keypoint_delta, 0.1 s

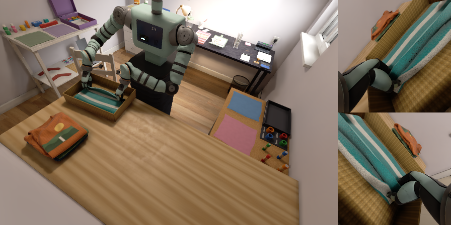R -451 765 842, 3 99 10, -29 10 -95, 4, tips 17 34 103, 16 51 105, 3 50 105. L -222 764 756, 4 99 10, 39 -11 91, 2, tips 13 -35 103, 13 -51 105, 3 -49 105. Base. Camera 794, 9 75 66, 99 -12 0

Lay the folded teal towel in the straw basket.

R500502500500499499502499508t497509496i501490497m500496498 L499502500500499497503498506t501493497i503511496m500504498 B500500500
